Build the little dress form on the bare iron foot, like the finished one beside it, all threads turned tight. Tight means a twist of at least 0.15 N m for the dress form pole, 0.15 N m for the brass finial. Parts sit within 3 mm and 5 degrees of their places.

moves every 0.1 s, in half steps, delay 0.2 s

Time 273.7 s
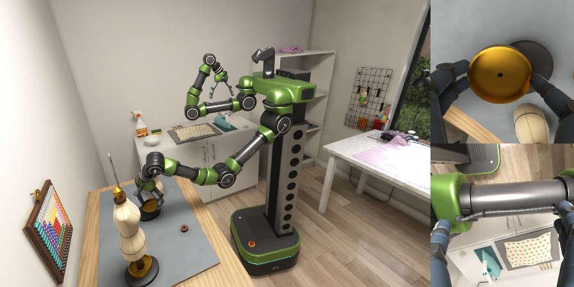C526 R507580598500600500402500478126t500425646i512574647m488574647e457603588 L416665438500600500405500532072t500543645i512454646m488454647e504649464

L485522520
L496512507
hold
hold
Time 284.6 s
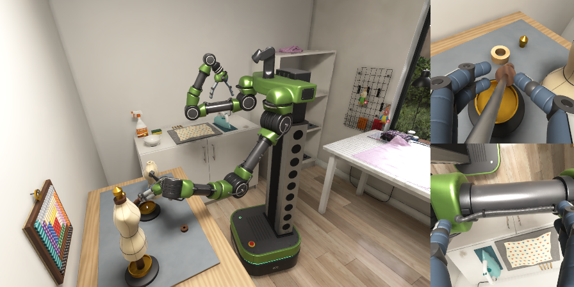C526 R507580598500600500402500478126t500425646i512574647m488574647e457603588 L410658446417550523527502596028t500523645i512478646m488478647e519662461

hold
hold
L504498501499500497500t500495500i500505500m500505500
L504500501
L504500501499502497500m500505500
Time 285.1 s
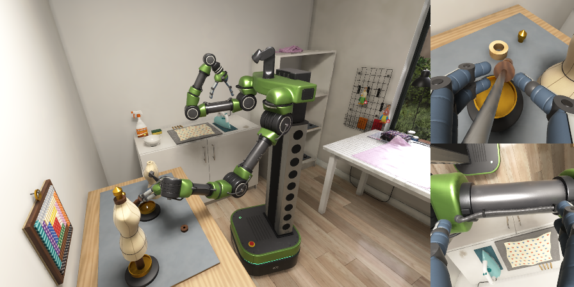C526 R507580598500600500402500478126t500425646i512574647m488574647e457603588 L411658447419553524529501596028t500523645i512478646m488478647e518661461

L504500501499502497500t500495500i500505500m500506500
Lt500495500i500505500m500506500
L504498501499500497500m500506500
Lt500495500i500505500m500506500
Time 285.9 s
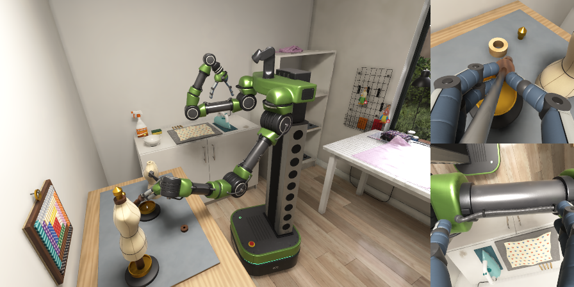C526 R507580598500600500402500478126t500425646i512574647m488574647e457603588 L412659447421556524529501596004t500511645i512489647m488491647e518660461

Li500503500m500502499
Lt500493497i500505498m500506497
Lt500486493i500510495m500511494
Lt500481490i500513493m500514493
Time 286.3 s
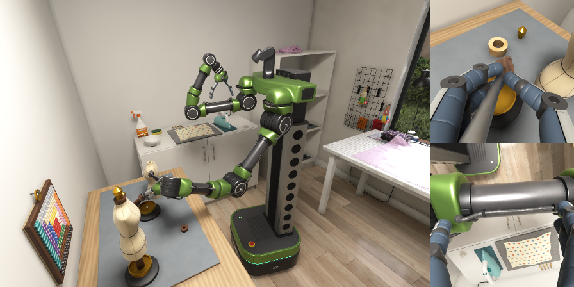C526 R507580598500600500402500478126t500425646i512574647m488574647e457603588 L412659447421556524529501596000t500510646i512493647m488495647e518660461

Lt500486492i500510494m500509495
L501494503499496497500t500488493m500507496
L501484509498492493500t500489494i500508496m500507497
L499472516495486490500t500489495m500506497
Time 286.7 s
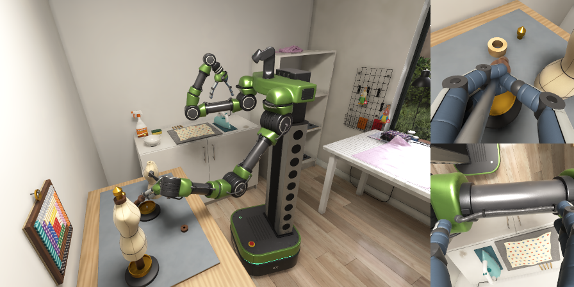C526 R507580598500600500402500478126t500425646i512574647m488574647e457603588 L412659447421556524530501595000t500504643i512497644m488502644e518660461

L499462521494482487500t500492497i500505498m500505498
L498458525494480487500t500495498i500503499m500503499
L499460523494480487500
L499468516495484490500t500493497i500505498m500504498
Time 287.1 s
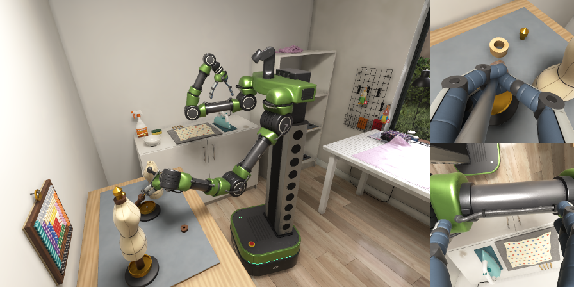C526 R507580598500600500402500478126t500425646i512574647m488574647e457603588 L411654449423562515521501598000t500504643i512496645m488501644e516660463

L501480511t500492496i500507497m500505497
Lt500491495i500508496m500507497
hold
hold
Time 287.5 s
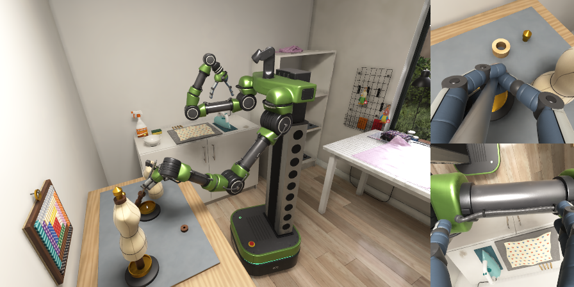C526 R507580598500600500402500478126t500425646i512574647m488574647e457603588 L411651451425566509514503599000t500504643i512496645m488501644e514659464

L499484504500494500500
L494472506501484496500
L486454510501472492500
L483446511502462488500
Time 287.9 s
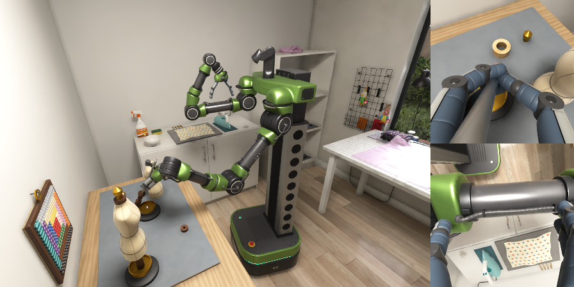C526 R507580598500600500402500478126t500425646i512574647m488574647e457603588 L410649451425566506511502599000t500503643i512496645m488501644e514659465

L483444511503454486500
L484452509503448484500
L487460506504446482500
L490466505506446483500
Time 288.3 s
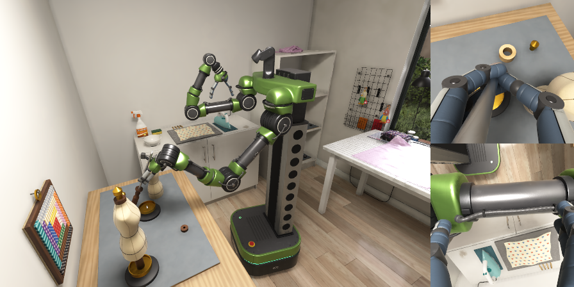C526 R507580598500600500402500478126t500425646i512574647m488574647e457603588 L408642452430571493491501600000t500503643i512496645m488501644e510657467

L490470505508446484500
L490472505508446484500
L490476503508446484500
L493478502508446484500
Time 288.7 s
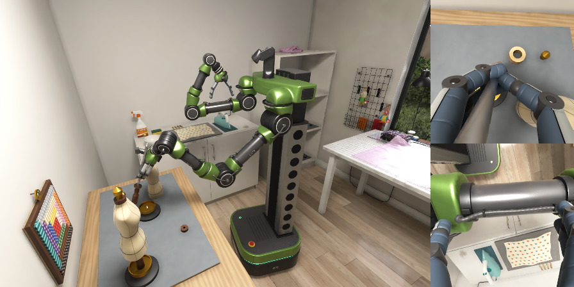C526 R507580598500600500402500478126t500425646i512574647m488574647e457603588 L405637452445580474457500590000t500503643i512496645m488501644e503651472

L494480498509446486500
L497484497509446486500
L500488494510446489500
L501494490511444491500
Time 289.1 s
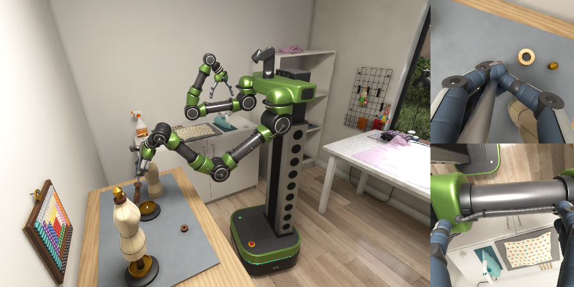C526 R507580598500600500402500478126t500425646i512574647m488574647e457603588 L404634452463586464431501573000t500503643i512496645m488501644e497645476

L505498487511446493500
L505502485511448493500
L508502484513450494500
L508502484512450496500
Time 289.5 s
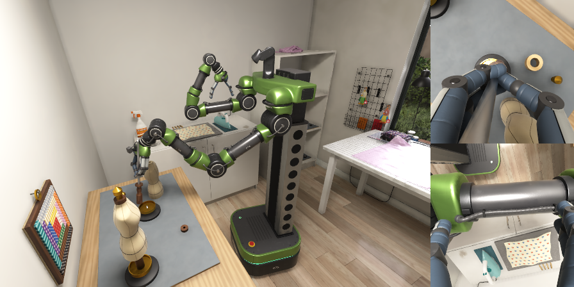C526 R507580598500600500402500478126t500425646i512574647m488574647e457603588 L405634450480590461412501548000t500503643i512496645m488501644e494641478

L508502484512450496500
L505502485510452495500
L507502486510456495500
L506502489508464496500
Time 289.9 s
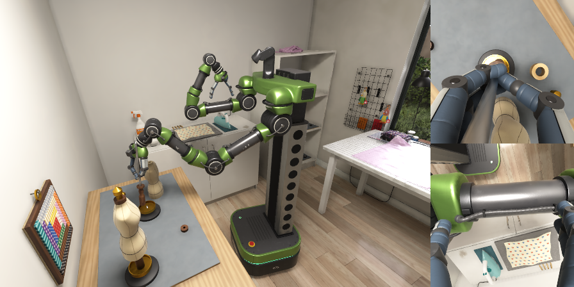C526 R507580598500600500402500478126t500425646i512574647m488574647e457603588 L406635447494593464402501521000t500503643i512496645m488501644e492638479

L504498493505476498500
L503498497
hold
hold
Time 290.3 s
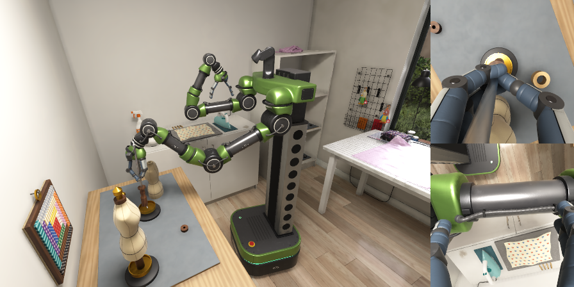C526 R507580598500600500402500478126t500425646i512574647m488574647e457603588 L406636445501594467400503505000t500503643i512497645m488501644e491635478

hold
L504498501502500501500
L504500499504500499500
L504504499506500500500
L504508499509500499500
L504510499510500501500
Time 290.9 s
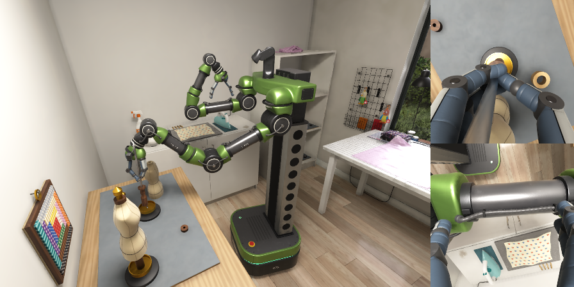C526 R507580598500600500402500478126t500425646i512574647m488574647e457603588 L406636445501595468400503504000t500503643i512497645m488501644e491635478

L504510499508500501500
L504506499506500500500
L502504501504500499500
L502500501
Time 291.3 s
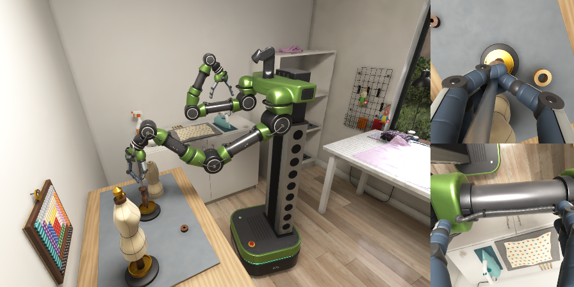C526 R507580598500600500402500478126t500425646i512574647m488574647e457603588 L407638445501596473400503504000t500503643i512497645m488501644e491635477

hold
hold
L504500501
L503502503
L503504503
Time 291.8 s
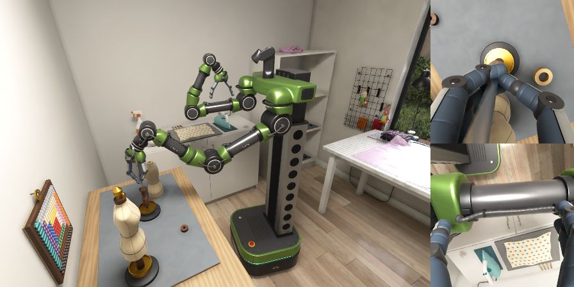C526 R507580598500600500402500478126t500425646i512574647m488574647e457603588 L407638445502597475400503504000t500503643i512497645m488501644e491635476

hold
L502504501
L502506501
L502508501
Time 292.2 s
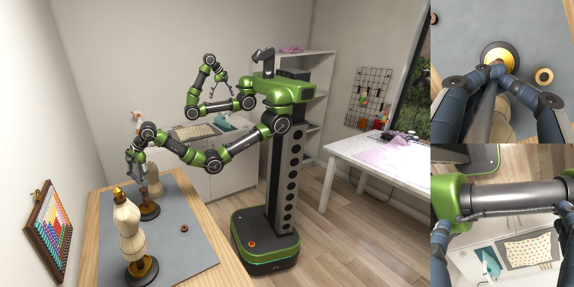C526 R507580598500600500402500478126t500425646i512574647m488574647e457603588 L407639446502597475400503504000t500503643i512497645m488501644e491636476

L502508501
L504510501
L504510501
hold
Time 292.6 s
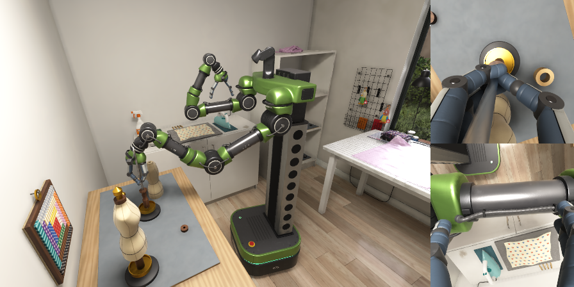C526 R507580598500600500402500478126t500425646i512574647m488574647e457603588 L407641446502597475400503504000t500503643i512497645m488501644e492636476

hold
Li500507497
hold
hold
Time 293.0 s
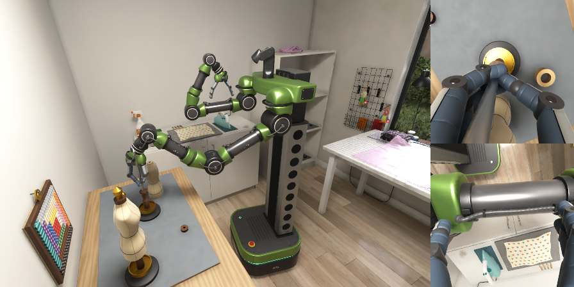C526 R507580598500600500402500478126t500425646i512574647m488574647e457603588 L407642446502597475400503505000t500503643i512497645m488501644e492637477

L504500501501514503500
L505500504501532503500
L507500504502552501500
L506502506500564500500
L509500505501572503500
L509500505501576503500
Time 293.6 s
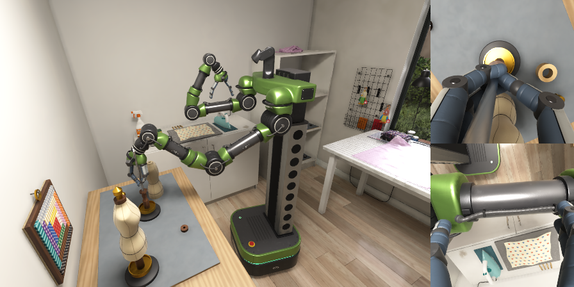C526 R507580598500600500402500478126t500425646i512574647m488574647e457603588 L407642446499597475402503519000t500503643i512497645m488502644e493638475

L509500505502578501500
L509500503502578501500
L511500504502578501500
L511500504502576501500
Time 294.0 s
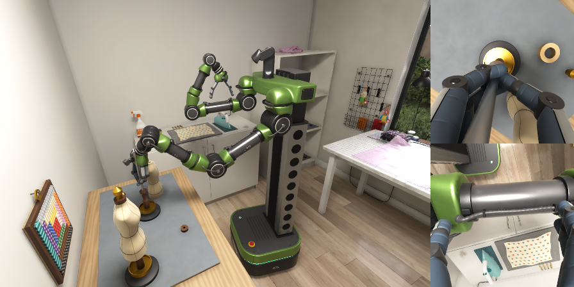C526 R507580598500600500402500478126t500425646i512574647m488574647e457603588 L407642447489597478418503557000t500504643i512497645m488502644e494638471

L509500503502568501500
L510498501502556501500
L508498501502536501500
hold
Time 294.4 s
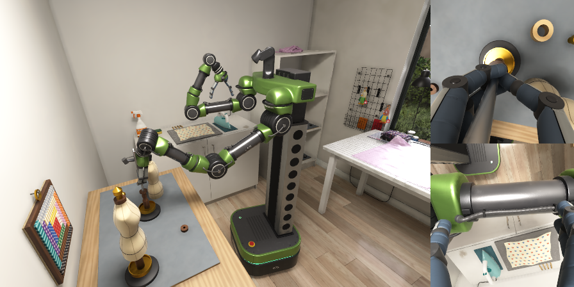C526 R507580598500600500402500478126t500425646i512574647m488574647e457603588 L408642447480597485449503586000t500503643i512497645m488502644e495636467

hold
hold
hold
L504506501t500493497i500505498m500503498
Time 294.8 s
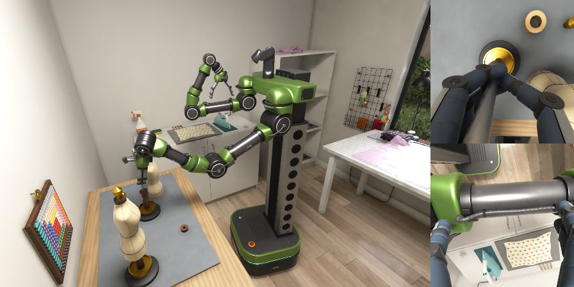C526 R507580598500600500402500478126t500425646i512574647m488574647e457603588 L408642448478597488464503593000t500503643i512497645m488502644e494634465

L504512501t500504500i500495500m500492501
L504516499t500516502i500484501m500480502
L504516499t500520503i500481502m500477503
L504514499i500480502m500479503
L503512499i500485501m500483502
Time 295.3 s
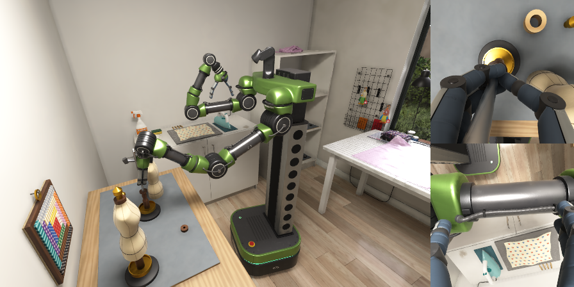C526 R507580598500600500402500478126t500425646i512574647m488574647e457603588 L408644448478597489464503593002t500511644i512490645m488494644e495635465

L503512499i500495500m500492500
L503510499i500501500m500498500
L503508499m500501500
L503506499
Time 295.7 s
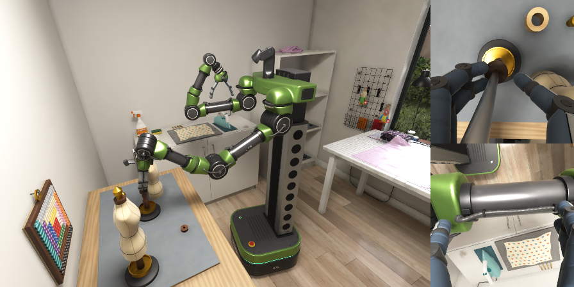C526 R507580598500600500402500478126t500425646i512574647m488574647e457603588 L408646448478597488464503593032t500523646i512474647m488475647e496636466

hold
L504504499
hold
hold
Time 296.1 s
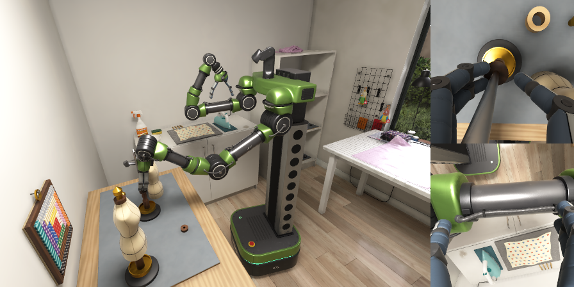C526 R507580598500600500402500478126t500425646i512574647m488574647e457603588 L408647448478597488464503593030t500524646i512477647m488477647e496637466

hold
L503474497501484504500
L504448495500466506500
L503416492501444511500
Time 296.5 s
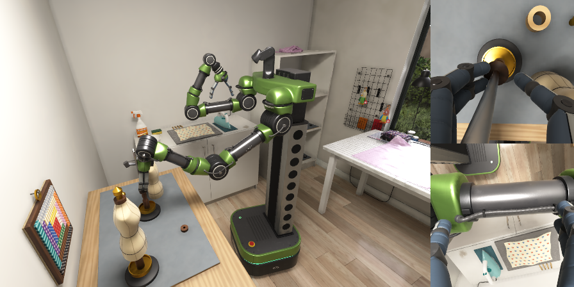C526 R507580598500600500402500478126t500425646i512574647m488574647e457603588 L408648448479597488463503593030t500524646i512477647m488477647e496637466

L504400493501428511500
L504396495501418509500
L503402499500414506500
L500412500497414508500
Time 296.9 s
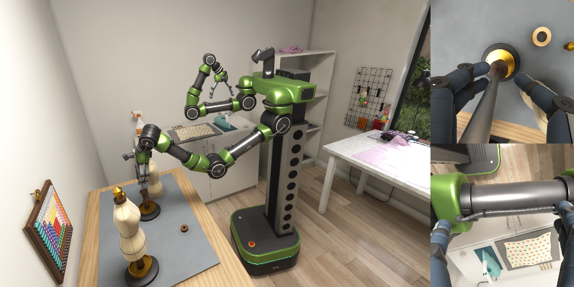C526 R507580598500600500402500478126t500425646i512574647m488574647e457603588 L409633446481596479431502573030t500524646i512477647m488477647e494635468

L499424504489416509500
L501438504477420511500
L499450508464424511500
L499462508455428508500
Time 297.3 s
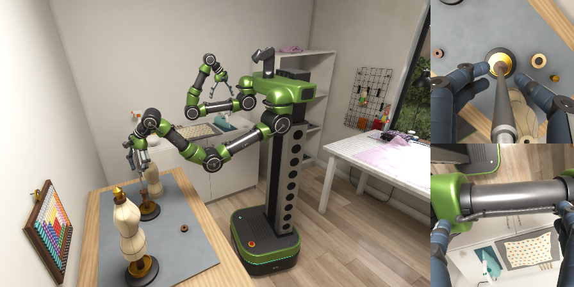C526 R507580598500600500402500478126t500425646i512574647m488574647e457603588 L409620445490594467405501532030t500524646i512477647m488477647e489629474

L497470508448430503500
L496478507448430497500
L496484505451430494500
L497490503465436492500
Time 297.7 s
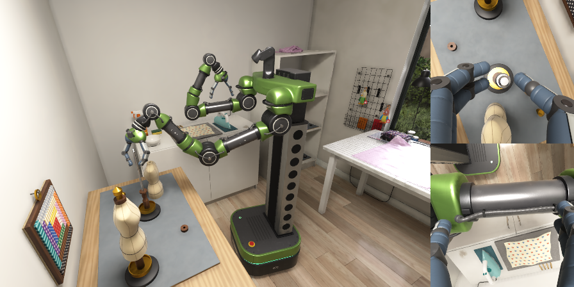C526 R507580598500600500402500478126t500425646i512574647m488574647e457603588 L408614446506582443400501490030t500524646i512477647m488477647e486627487

L497494501475448493500
L500496500486466497500
hold
L504498499498494499500
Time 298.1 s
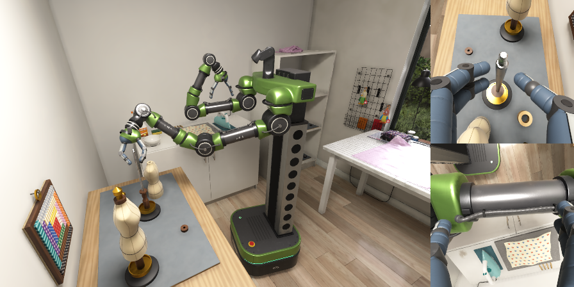C526 R507580598500600500402500478126t500425646i512574647m488574647e457603588 L408613446527572436408500461030t500524646i512477647m488477647e483619492

hold
hold
hold
Lt500494500i500505500m500505500
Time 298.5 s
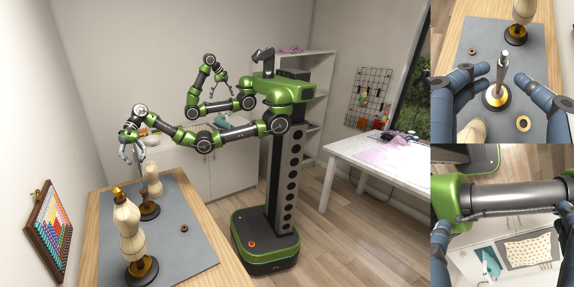C526 R507580598500600500402500478126t500425646i512574647m488574647e457603588 L408613446531571436410500457030t500524646i512477647m488477647e482616493

L504500501500502500500
Li500505500m500505500
L504500501500504500500t500494500i500505500m500505500
Lt500495500i500505500m500505500
L502500501500504500500t500494500i500505500m500505500
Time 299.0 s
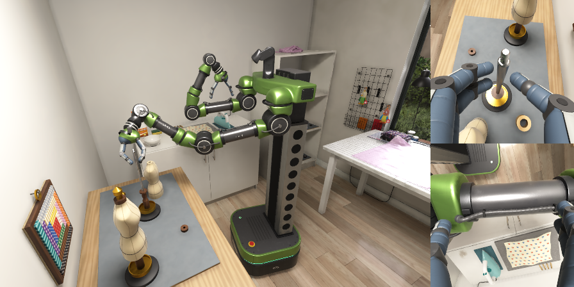C526 R507580598500600500402500478126t500425646i512574647m488574647e457603588 L408613446530571436410500457019t500518646i512481647m488481647e482617493

Lt500494500i500505500m500505500
Lt500494500i500505500m500505500
L504498499500504500500t500494500i500505500m500505500
Lt500499500i500505500m500505500
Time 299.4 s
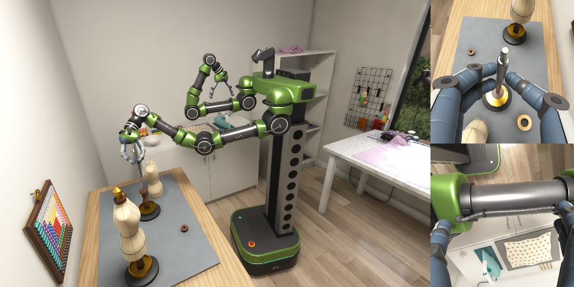C526 R507580598500600500402500478126t500425646i512574647m488574647e457603588 L408613446529570435409500459007t500511646i512487647m488487647e482618493

Lt500493497i500505498m500505498
L504498499500502500500t500481489i500514493m500514493
Lt500470480i500522488m500522488
L504498499500506500500t500467477i500525486m500523487
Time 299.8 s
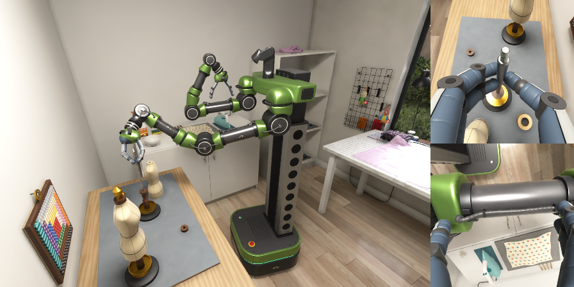C526 R507580598500600500402500478126t500425646i512574647m488574647e457603588 L408613446528570435408500461003t500510646i512490647m488490647e482618493

L506498502499520502500t500469479m500524487
L508498503499538502500t500470480
L511498504499564502500
L514498503500586500500i500523487m500525486
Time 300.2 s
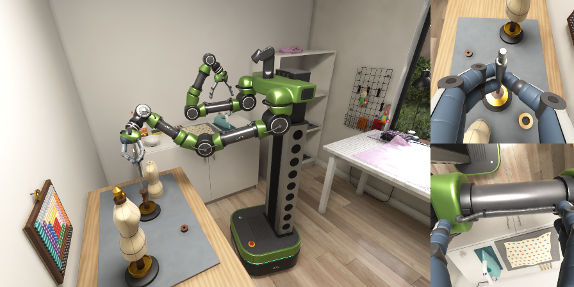C526 R507580598500600500402500478126t500425646i512574647m488574647e457603588 L408613446522571433405500470000t500507644i512491646m488490646e484623493

L515498501500604500500
L515498499499612502500
L516500497499614502500
L516498497499614502500
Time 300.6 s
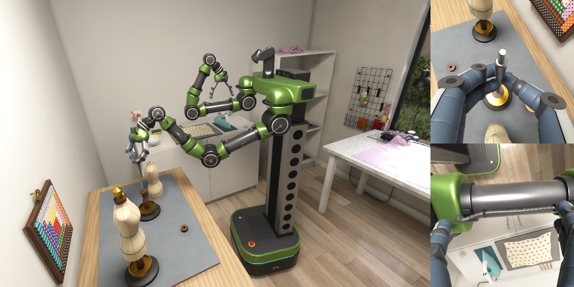C526 R507580598500600500402500478126t500425646i512574647m488574647e457603588 L408613447490571431401501515000t500507644i512491646m488490646e489635490

L515498494499612502500
L513500492499612502500
L512500489502614501500
L510500489502614501500
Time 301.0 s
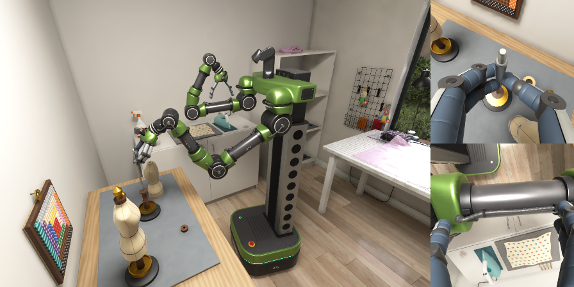C526 R507580598500600500402500478126t500425646i512574647m488574647e457603588 L409613447446571454436501577000t500507644i512491646m488490646e497644473

L508498488502602501500
L508498490504584501500
L506498494504554501500
hold
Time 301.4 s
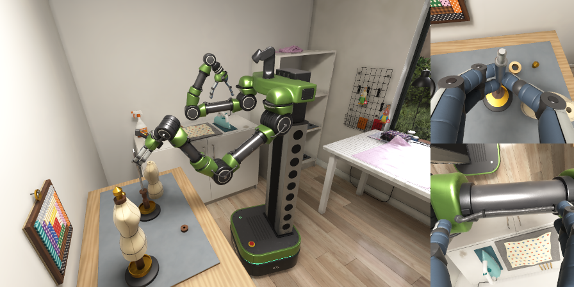C526 R507580598500600500402500478126t500425646i512574647m488574647e457603588 L410613446430571488485501599000t500507644i512491646m488490646e500641462

L503498497502510501500
L503498499
hold
hold
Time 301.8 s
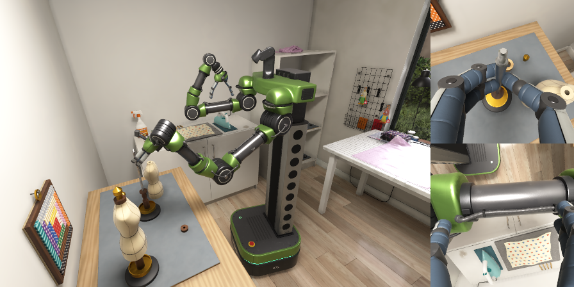C526 R507580598500600500402500478126t500425646i512574647m488574647e457603588 L410613446429570501502500600000t500507644i512491646m488490646e500637456

L503498499500498500500t500484492i500512494m500514494
L502496501500492500500t500499500i500501500m500501500
L501496503500472500500t500501500i500499500m500498500
L501498504500448500500t500502500i500498500m500497500
L499498508500418500500t500503499i500496499m500496500
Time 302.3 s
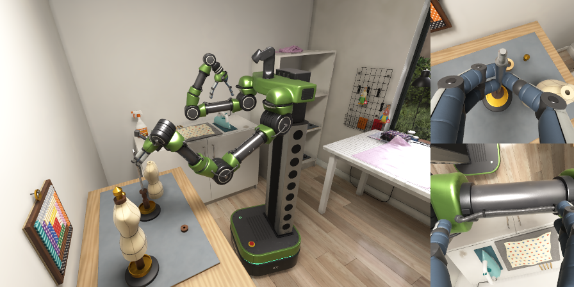C526 R507580598500600500402500478126t500425646i512574647m488574647e457603588 L410613446429571501501500600000t500508645i512491646m488490646e500637456

L497498509500398500500m500496500
L496498511501386503500m500499500
L496496511499386502500
L494496511499386502500
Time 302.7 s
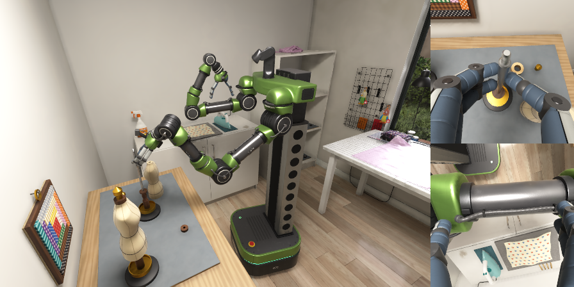C526 R507580598500600500402500478126t500425646i512574647m488574647e457603588 L410613446435571474463501593008t500512645i512488646m488486646e499642465

L493496508497386501500t500501500
L492498506497382501500t500502500
L492498504497380501500t500503501i500499501m500499501
L490496503497382501500
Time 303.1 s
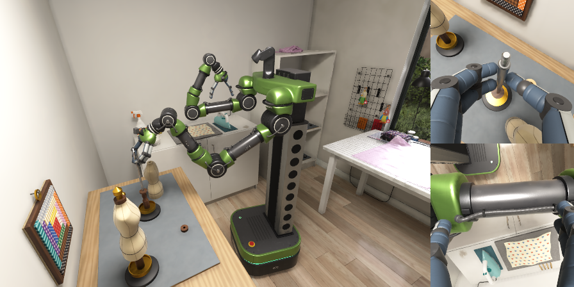C526 R507580598500600500402500478126t500425646i512574647m488574647e457603588 L409613446464572440414500551009t500513644i512486646m488486646e494642481

L491496501496390501500t500502501
L494494500496410501500
L498496499498432499500
L501496498498460499500
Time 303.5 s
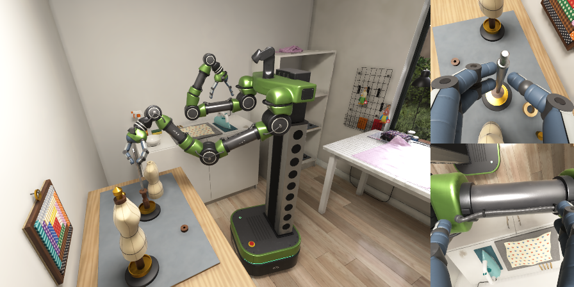C526 R507580598500600500402500478126t500425646i512574647m488574647e457603588 L408613446515571432402500479013t500515645i512485647m488485647e484624493

L503498499
hold
hold
hold
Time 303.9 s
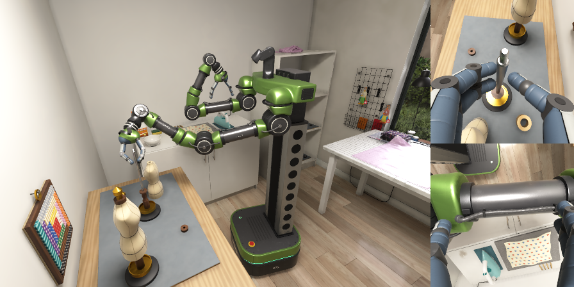C526 R507580598500600500402500478126t500425646i512574647m488574647e457603588 L408613446531570436410500457013t500516645i512485647m488485647e482616493

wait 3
L505500498
hold
hold
L503498499
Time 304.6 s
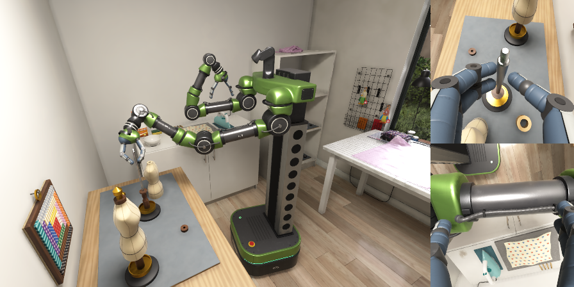C526 R507580598500600500402500478126t500425646i512574647m488574647e457603588 L408613446531570436410500457013t500516645i512485647m488485647e482617493

hold
hold
L502496501t500496500i500505500m500505500
L502494501499502502500t500495500
L504494501499504502500i500506500m500506500
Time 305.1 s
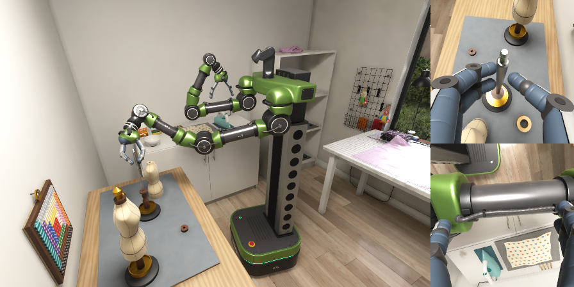C526 R507580598500600500402500478126t500425646i512574647m488574647e457603588 L408613446531570436410500457013t500516645i512485647m488485647e482616493

L504496501500506500500t500495500i500506500m500501500
L504498499500506500500t500495500i500506499m500500499
L503498499500506500500t500495498i500505498m500506498
Lt500484491i500514493m500516493
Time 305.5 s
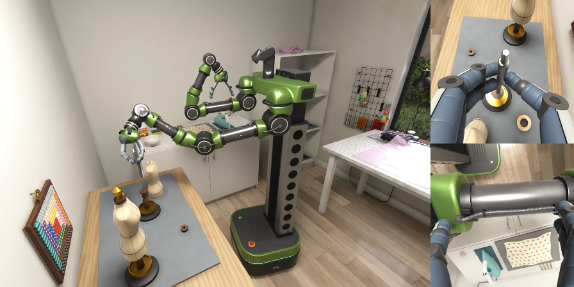C526 R507580598500600500402500478126t500425646i512574647m488574647e457603588 L408613446529570435409500459004t500511646i512490647m488488647e482617493

L504498499500508500500t500478486i500519490m500522490
L504498501500520500500
L506498502500538500500t500479488i500518491
L509498503500564500500
